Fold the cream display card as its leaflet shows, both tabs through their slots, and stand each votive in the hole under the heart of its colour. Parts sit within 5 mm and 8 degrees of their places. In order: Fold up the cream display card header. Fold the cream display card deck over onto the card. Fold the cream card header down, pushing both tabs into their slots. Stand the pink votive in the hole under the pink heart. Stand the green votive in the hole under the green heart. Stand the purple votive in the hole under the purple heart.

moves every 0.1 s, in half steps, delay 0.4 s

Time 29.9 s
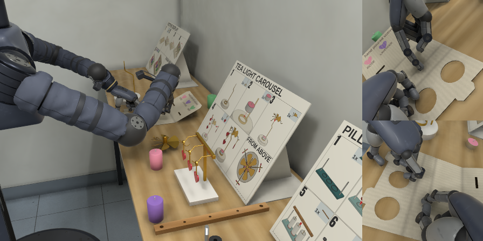C524 R471640556476595479493520598000t533578595i529610621m505540564r490538559l478537555e461608471 L445645578508600500400508501030t515484607i516422608m506456574r490460566l478461560e358593634

Ri499498501 L510508506
hold
hold
Ri499497501
L506508503
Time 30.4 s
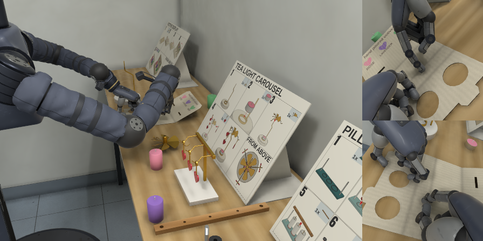C524 R471640556476595480493519598000t533578595i529611621m505541564r490538559l478537555e461609470 L447645579507600500400507501031t517485607i516422608m506456574r490460566l478461560e360592634

hold
L507504505t498498499
Ri499497501 L509496504
L508488503
L507480501
Ri499497501 L507476501t499498499
L507484501
L505494502
Ri500496502 Lt500498499
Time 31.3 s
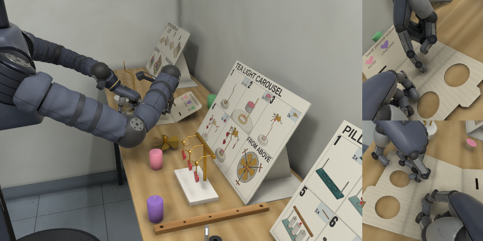C524 R471640556476595480493518598000t533578595i529610621m505540564r490538559l478537555e461609470 L448644579507600500400507501031t515485607i516422608m506456574r490460566l478461560e360592634

hold
L505496502
L513484504t500498499
Ri500496501 L522470507500502500500
L529462508
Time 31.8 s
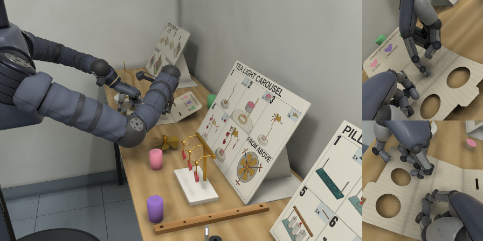C524 R471640556476595480493519598000t533578595i528611621m505540564r490538559l478537555e461609470 L448641579507600500400507501031t515485607i516422608m506456574r490460566l478461560e360591634

L535462507t501497498
L542468507
Ri502495502 L546474510
L543484509
L539496509t501500500
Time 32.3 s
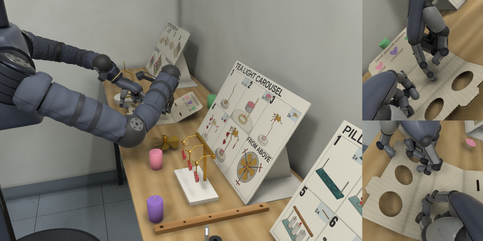C524 R472640556476595480494519598000t533578595i527610621m505540564r490538559l478537555e461609470 L452635580507600500400507502031t515485607i516422608m506456574r490460566l478461560e364588635

L533502507
Ri501495502 L523498506501500497500t500505504i499497505
L507498501500504491500t499511513i499489516
L494502497501506484500t498520517i499482516
L486506494499510476500t494524511i500481509
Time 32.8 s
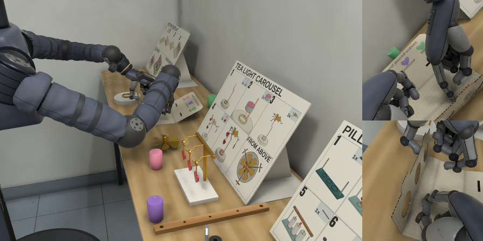C524 R472640556476595481494518598000t533578595i529610621m505540564r490538559l478537555e461609470 L461630582507600500400507502028t516482606i516422608m506456574r490460566l478461560e370588634

R495510498 L481506494497512468500t499519503i501488502
R496500500i501495501 L480502497497508463500t502510499i501492499
R496490502494500501500 L484498499496502462500t504504499
R503486501496502500500i500496501 L487494500496500462500t502501500
R513488495498502501500i499502499 L487492500497500463500t500499501
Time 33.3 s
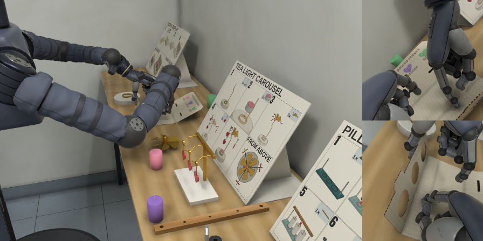C524 R472640556476595481494518598000t533578595i529610621m505540564r490538559l478537555e461609470 L462630582521598499403521508064t513507623i515400625m506456574r490460566l478461560e362590635

R537496485498502505500i499504499 L487494500495500464500t499499501
R559500476498502510500i499504499 L488496502496500466500e450528483
R573500471499502512500 L492498502498500474500
R576500472499502512500 L496500500498500483500
R562502476500502509500 L498500501
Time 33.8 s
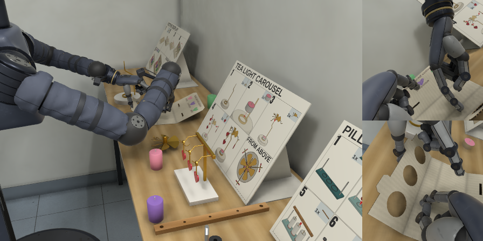C524 R472638556475594479494521598000t533578595i530606623m505540564r490538559l478537555e462607471 L459628582551586495415551509073t516514622i515394624m506456574r490460566l478461560e349594634

R543504482499502507500
R523508488 L500500500499500498500
R510514493 L500500500
R504520495
R501522497500500500500
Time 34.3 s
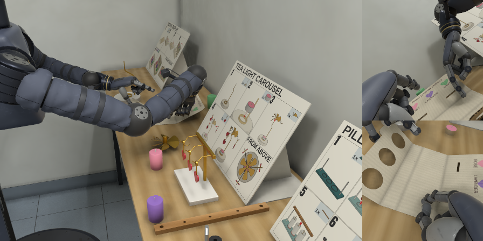C524 R491638548464591478494521598000t533578595i529610621m505540564r490538559l478537555e466599473 L458627582567573493427568508072t516512623i515394624m506456574r490460566l478461560e340600630

R498520496
hold
R497516499
Ri497500500
hold
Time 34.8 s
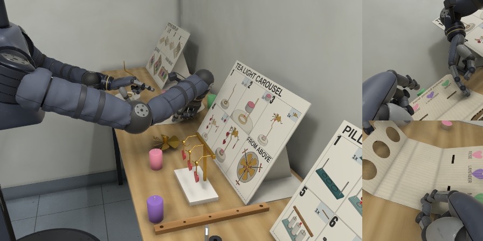C524 R494641547463591480494520598000t533578595i530609621m505541564r490538559l478537555e466600473 L458627582568573493428568508072t516512623i515394624m506456574r490460566l478461560e339600630

Ri496500500
hold
Ri496500501 L502502504
Ri495500501
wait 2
Ri495500500
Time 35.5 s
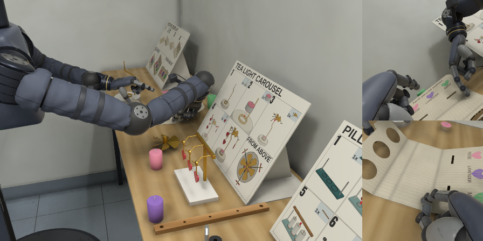C524 R494641547463591481494518598000t533578595i530610621m505540564r490538559l478537555e465600473 L458627582568573493428569508072t516512623i515394624m506456574r490460566l478461560e339600630

hold
Ri495500499
Ri495501499
hold
Ri495500500
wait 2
Ri495499501
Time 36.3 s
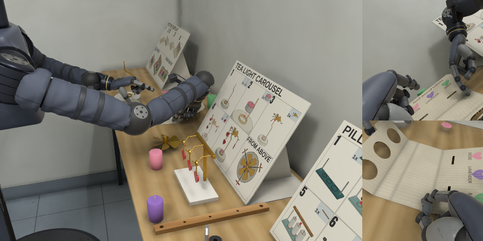C524 R493641547463591481494518598000t533578595i529610621m505540564r490538559l478537555e465600473 L458627582568573493428568508072t516512623i515394624m506456574r490460566l478461560e339600630

hold
hold
hold
hold
hold
Ri495500500
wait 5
Ri494500501
hold
hold
Ri495499500 L506500503500506500500
Ri495498500 L510496506500510500500
Ri495499500 L511494508500510500500
Ri495500500 L513494507500508500500
L522494507
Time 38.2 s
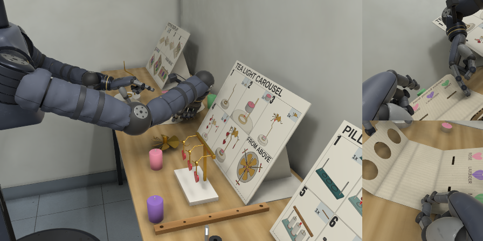C524 R493641547463591481494518598000t533578595i528610622m505540564r490538559l478537555e465600473 L458627582568573492428569508072t516512623i515394624m506456574r490460566l478461560e339600630

L531492507501502502500t499499500
L531496504
L530500505499500503500
Ri495500499 L525504505501500506500
L520506503502500508500
